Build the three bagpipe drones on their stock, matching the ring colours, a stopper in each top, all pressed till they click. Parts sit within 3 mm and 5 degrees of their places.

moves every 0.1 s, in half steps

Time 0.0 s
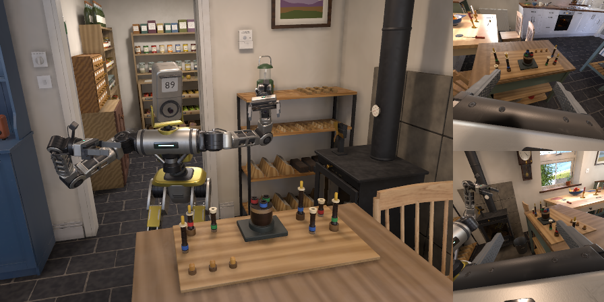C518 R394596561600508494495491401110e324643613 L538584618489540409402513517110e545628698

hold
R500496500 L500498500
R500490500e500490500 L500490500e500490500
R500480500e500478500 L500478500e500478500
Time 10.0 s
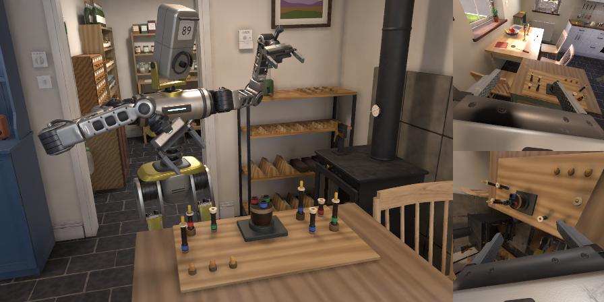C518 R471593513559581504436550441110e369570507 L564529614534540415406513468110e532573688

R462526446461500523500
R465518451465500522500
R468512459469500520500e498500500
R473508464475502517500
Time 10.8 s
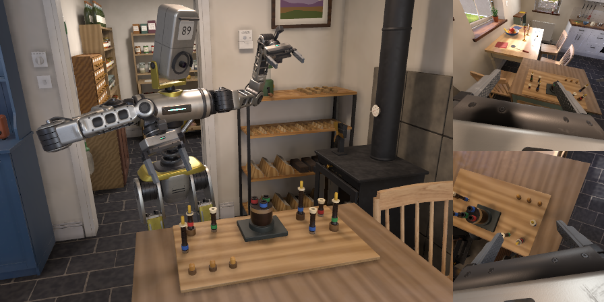C518 R458599495535587465428502430110e368568507 L564529614534540415406513468110e531573688

hold
hold
R500500500
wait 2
L500508490502498502460
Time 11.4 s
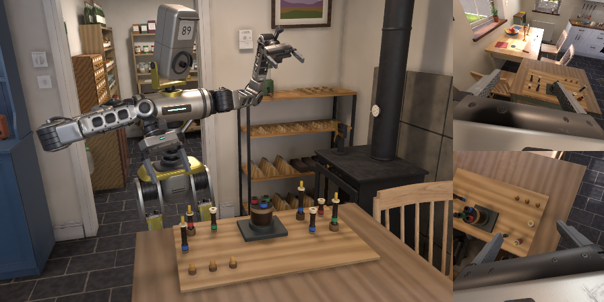C518 R457599495535587465428500430110e368568507 L564529614534540415406513468110e531573688

L502520479505498503460
L506532464507496505460
L507542450510494508466
L507554438514494510500
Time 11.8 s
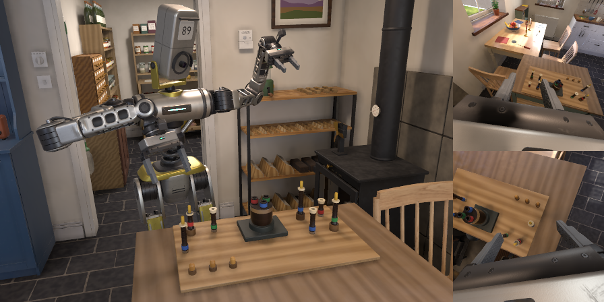C518 R457599495535587465428500430110e368568507 L565535607535546418407510466040e532571688

L508564430516492511500
L509568425517492513500
L509568423517492513500
L507568424516492511500
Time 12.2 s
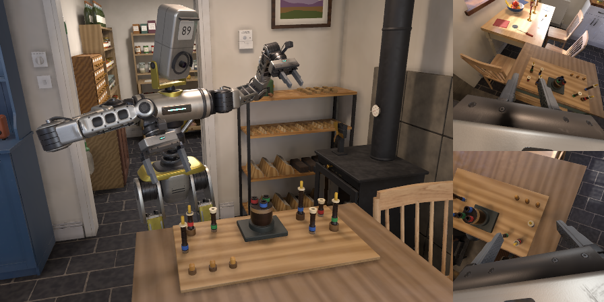C518 R457599495535587465428500430110e368568507 L567550591534559427408506462040e537564685

L505570426516492511500
L502574431516492511500e552478452
L500576433516492509500
L497578436514492508500
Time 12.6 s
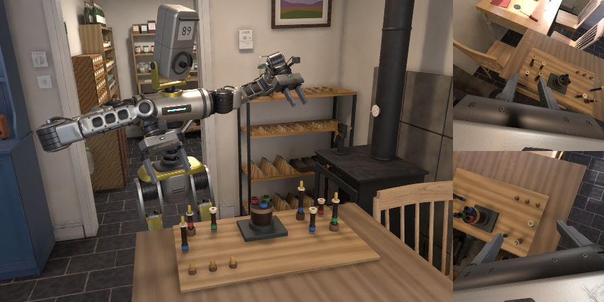C518 R457599495535587465428500430110e368568507 L568566576533570437410504457040e548559675

L493580438512494508500
L492584443512494508500
L491586447512494508500
L487588449510494508500
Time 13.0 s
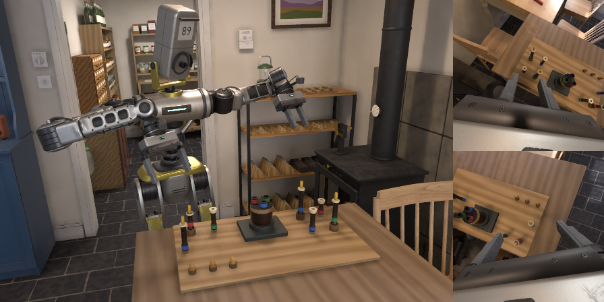C518 R457599495535587465428500430110e368568507 L566581564532576444412502453040e558560662

L483588452509496506500
L482588454509496506500
L482590454507496507500
L484590456507496507500
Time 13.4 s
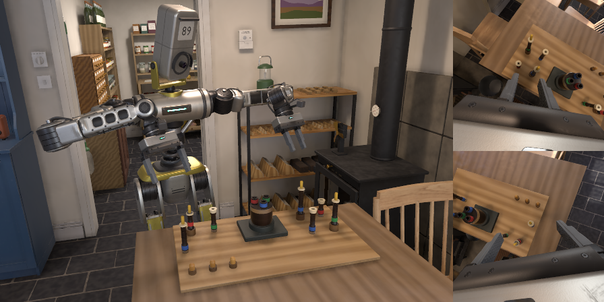C518 R457599495535587465428500430110e368568507 L563603553529582451413501450040e565567649

L484586458507496505500
L485574464507496505500e511532445
L487560470507496503500e506530452
L490538479504498501500e502524467
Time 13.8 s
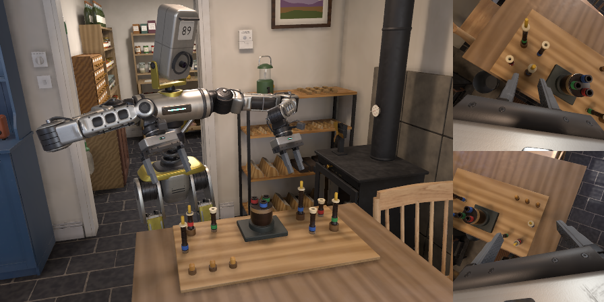C518 R457599495535587465428500430110e368567507 L560619544527586456415500447040e567575637

L494526489502500502500e501514484
L499512494500500502500
L499506496
hold
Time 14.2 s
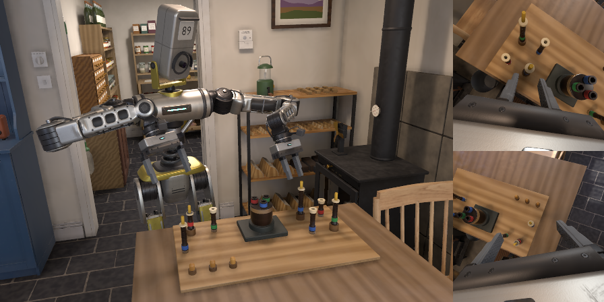C518 R457599495535587465428500430110e368568507 L559623543526587457415500447040e567577634

hold
hold
L503512495
L506530491
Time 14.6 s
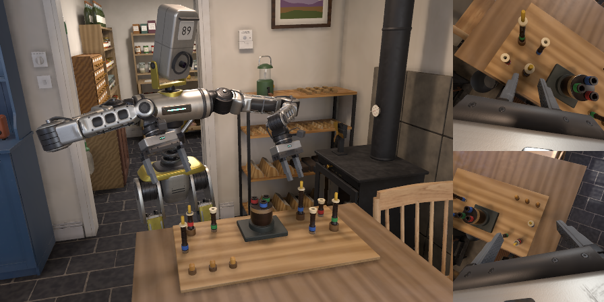C518 R457599495535587465428500430110e368568507 L559624542526587457415500447040e567577634

L509550484
L511562480
L514564477
L515556479
